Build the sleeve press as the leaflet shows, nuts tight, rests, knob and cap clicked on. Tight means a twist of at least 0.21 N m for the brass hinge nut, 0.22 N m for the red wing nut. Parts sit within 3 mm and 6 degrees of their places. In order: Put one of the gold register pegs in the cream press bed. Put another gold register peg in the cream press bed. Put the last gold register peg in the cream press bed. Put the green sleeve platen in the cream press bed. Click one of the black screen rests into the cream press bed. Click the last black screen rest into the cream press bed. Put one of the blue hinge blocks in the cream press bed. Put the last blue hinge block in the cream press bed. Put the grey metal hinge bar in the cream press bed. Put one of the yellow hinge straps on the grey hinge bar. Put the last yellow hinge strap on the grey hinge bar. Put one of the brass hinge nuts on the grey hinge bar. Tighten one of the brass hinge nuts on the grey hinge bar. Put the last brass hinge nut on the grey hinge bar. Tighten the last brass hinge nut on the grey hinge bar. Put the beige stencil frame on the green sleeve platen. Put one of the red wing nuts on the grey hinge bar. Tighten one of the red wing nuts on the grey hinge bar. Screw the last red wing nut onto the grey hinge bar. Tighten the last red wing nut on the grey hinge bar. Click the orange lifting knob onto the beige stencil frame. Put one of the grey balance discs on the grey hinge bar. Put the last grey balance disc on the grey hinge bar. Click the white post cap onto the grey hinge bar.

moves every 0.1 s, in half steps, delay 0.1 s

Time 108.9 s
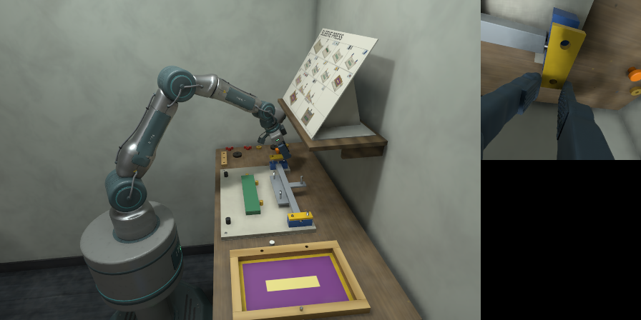C528 R546651542542589519491483598028e445552487

R499508498
R497510499
R497510499
R497508497
R497508497
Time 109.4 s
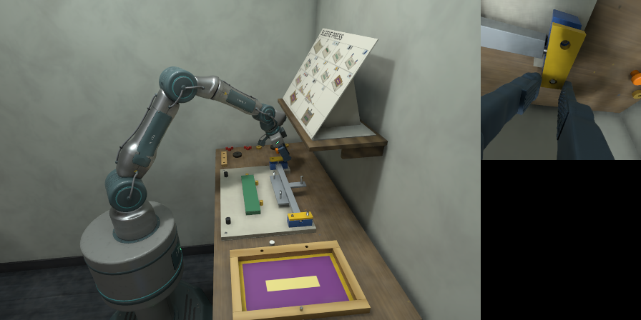C528 R546654542542589519491483598028e446553487

R499508498
R499510498
R499510498
R497506497
R497502497
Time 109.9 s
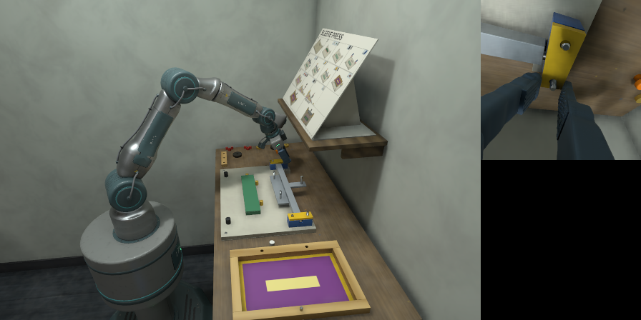C528 R546657542542589519491483598028e446554488

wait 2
R497498499500500500510
R497496499500500500509
hold
R496492502
R490478498
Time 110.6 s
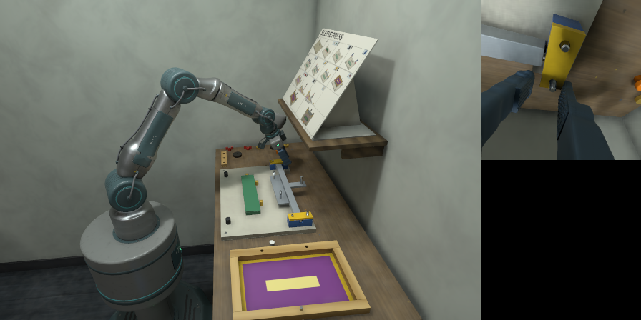C528 R546657542542589519491483598037e446554488

R481462493502498499500
R475460498501490497500
R473468513498476496500
R463482545498458495503
R454490575498444494500
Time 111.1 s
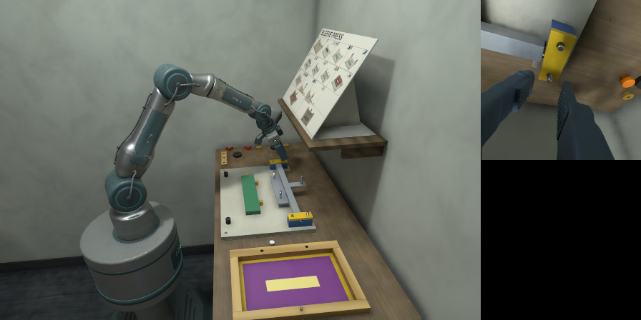C528 R541650544541588523480484597037e441549486

R447500594500438492500
R447510600501436492500
R448516598502436492500
R450520598503436490500
R450522596506436491500
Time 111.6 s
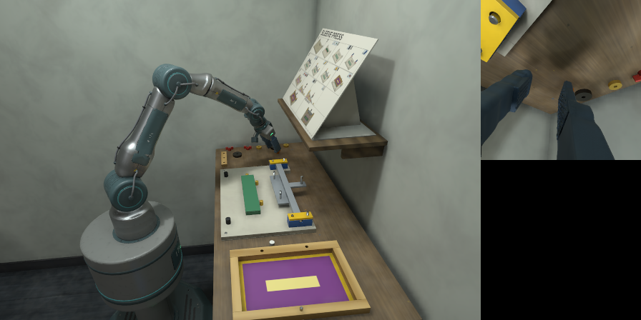C528 R528652569529586542431488571040e441552492

R449524595507436492500
R450526594508434493500
R451528587509434493500
R459522569508444496500
R470514549507458498500
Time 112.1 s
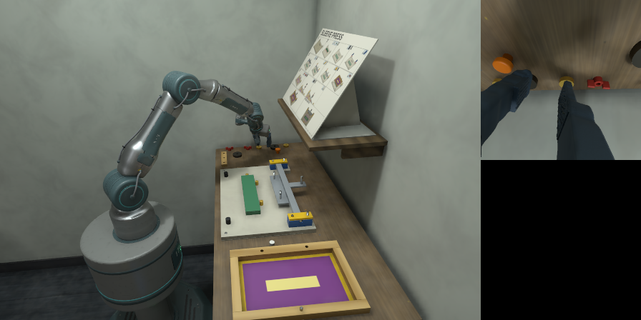C528 R516659590509582556404492527040e446559500

R483504526506476500500
hold
hold
hold
R498514510
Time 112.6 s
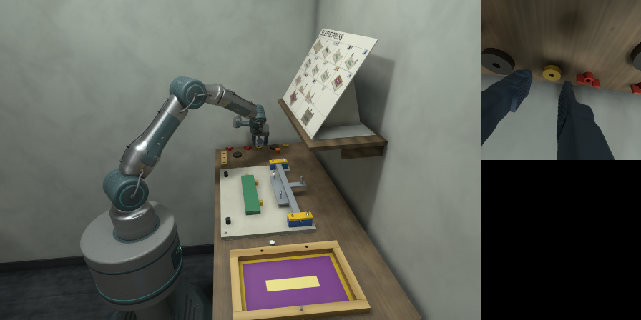C528 R512661597498580559401492507040e449564504

R501530521501502499500
R499536525
R499526520
R500512508
R503506503
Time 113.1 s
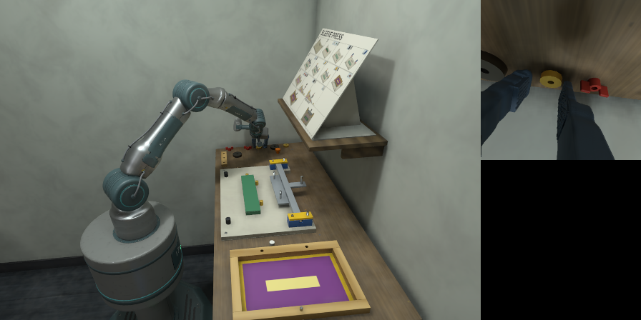C528 R513668602499580560401492508040e451569508

hold
hold
hold
R497496497500500500483
hold
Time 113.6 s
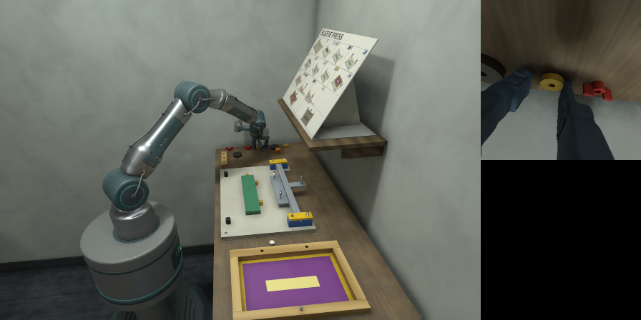C528 R513669603499580560401492508040e452569508

R499496499
hold
hold
R497496497500500500494
hold
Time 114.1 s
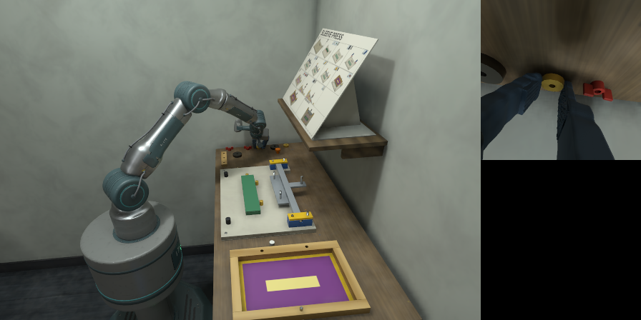C528 R513669603499580560401492508027e452570509

hold
R499496499
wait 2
R499484496500502500500
R503470489500506500500
R515464466499518499500
R529466441499530499500
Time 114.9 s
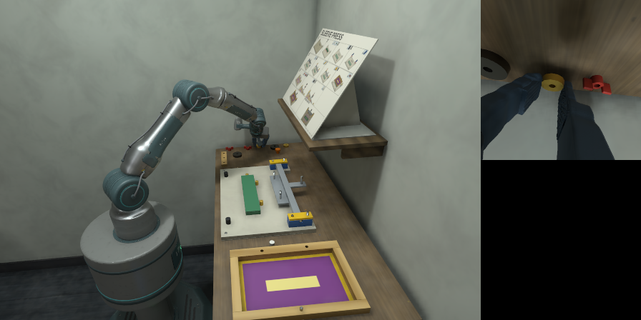C528 R514665601500580560401492511027e451568508

R543464415500540500500
R550462402500544500500
R553462392500546500500
R551462391498548499500
R552462392498548499500
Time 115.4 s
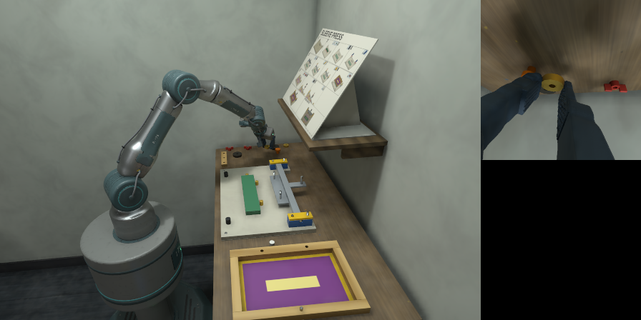C528 R527656576524580555414492550027e445554493

R552462391500548500500
R552466388500546500500
R550470391500544498500
R543478405498538498500
R534488425498530500500
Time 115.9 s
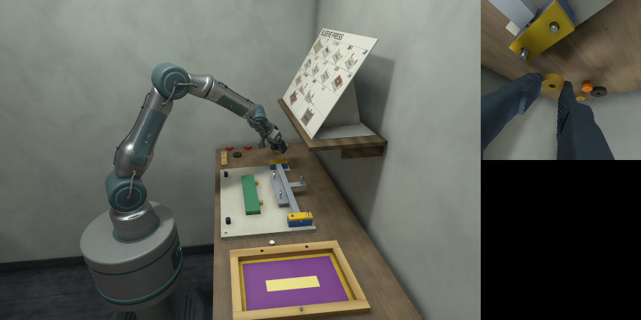C528 R540648549543580542439491579027e440548482

R523502454498520500500
R510514479
R501512492
hold
hold
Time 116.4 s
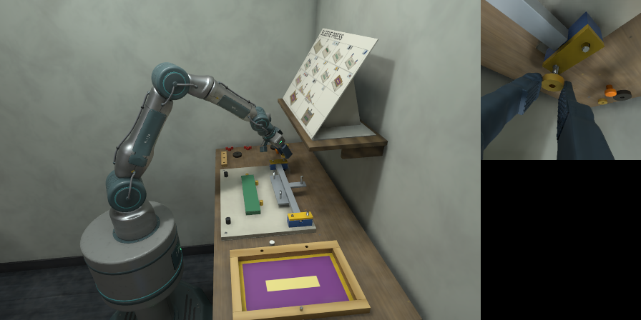C528 R544650543547580537447492584027e441548481

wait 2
R498498500
R498502502
R498504502
R498508500
R498508498
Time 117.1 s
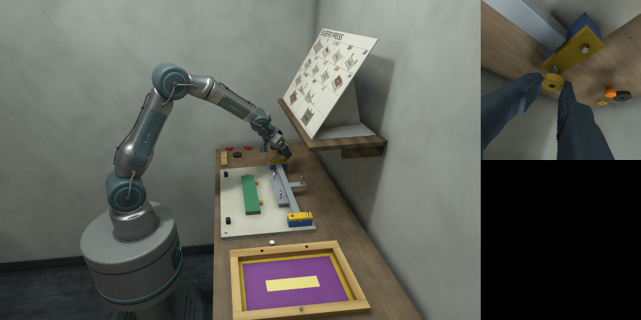C528 R544651543547580537446492584027e441548482

R498510498
R498510498
R498508498
hold
hold
